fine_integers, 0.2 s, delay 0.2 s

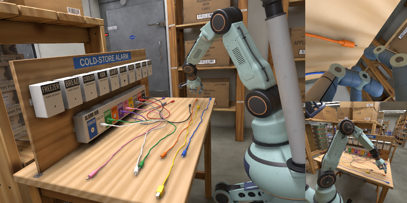R 327 -411 54, -3 -58 -81, -3 -81 58, 33, tips 0 29 103, 20 11 147, -20 11 147. Base. Camera 103 909 371, 37 -89 -26, -93 -36 -8
32651,-41079,5364,25196,-489,-251,3349,0,2865,10271,1974,1117,14691,-2010,1099,14665,0,0,0

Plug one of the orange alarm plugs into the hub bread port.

32699,-40653,1271,25186,-929,-392,3331,0,2861,10273,1993,1098,14660,-1995,1101,14669,21,-1,4
